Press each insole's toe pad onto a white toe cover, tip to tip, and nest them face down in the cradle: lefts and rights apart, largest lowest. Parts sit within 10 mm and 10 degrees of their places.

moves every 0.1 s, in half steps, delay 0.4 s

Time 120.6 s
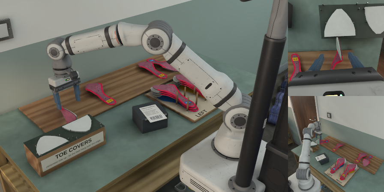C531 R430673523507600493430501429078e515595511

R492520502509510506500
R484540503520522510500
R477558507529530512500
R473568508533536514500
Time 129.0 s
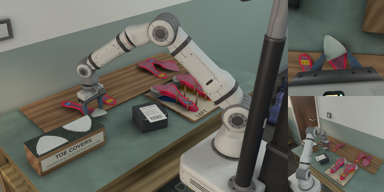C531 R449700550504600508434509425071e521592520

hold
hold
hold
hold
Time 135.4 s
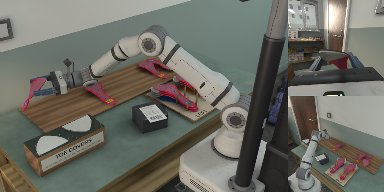C531 R390662538408498461462487592078e513607531

R508508500
R517516503502500500500
R526522509
R533520512
R542522516502500500500
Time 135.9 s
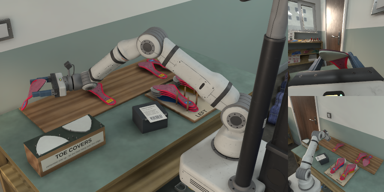C531 R389662538407496463464487592078e512608531

R549520521502500498500
R554522526503500493500
R557526527505502487500
R557532527507502482500
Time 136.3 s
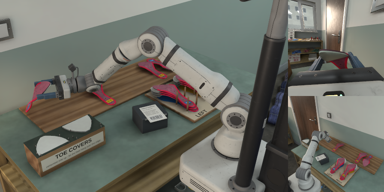C531 R394666540407497463464486592078e513607532

R556534525508502480500
R550540525508502478500
R546540523509504476500
R541544522511504475500
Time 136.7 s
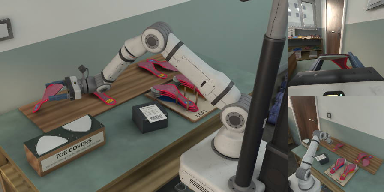C531 R406672545407504464464486592078e519602536

R539546523511504473500
R533550522511504473500
R528550519510504471500
R521548514511504473500
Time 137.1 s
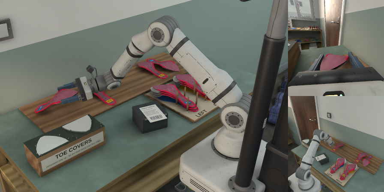C531 R415679550407518466464486592078e523599537

R517540513510504478500
R510530508507502482500
R505518505504502489500
R502508502
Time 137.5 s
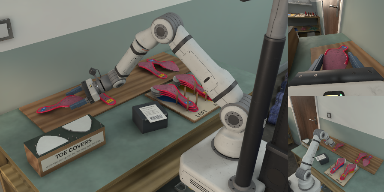C531 R422690554413539472464486592078e526596538

hold
R500500500500500498500
hold
hold
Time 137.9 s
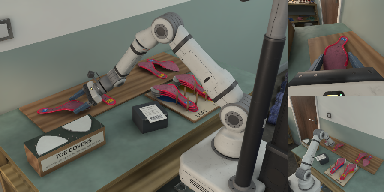C531 R424695556417549475464486592078e526596538

R500506498
R500512498
R500512500
R500508500500500500519
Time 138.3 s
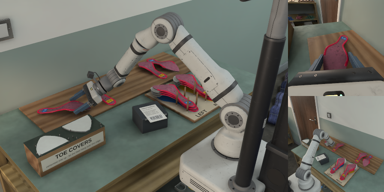C531 R424695556417550475464486592078e526596538

hold
hold
hold
hold
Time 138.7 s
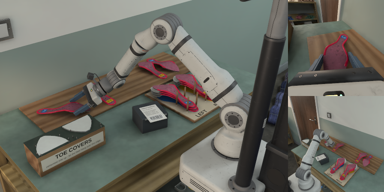C531 R424697556417550475464486592078e525597538

hold
hold
hold
hold
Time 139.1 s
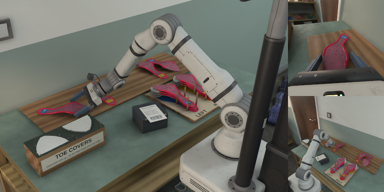C531 R424698556417550475464486592096e525598538

hold
R500484500
R502466500500498500500
R502444498502492498500
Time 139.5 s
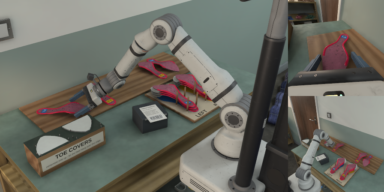C531 R424698556417550475464486592097e525598538

R501434496503484495497
R498446492508466490500
R500470490513448483500
R502496489518430478500
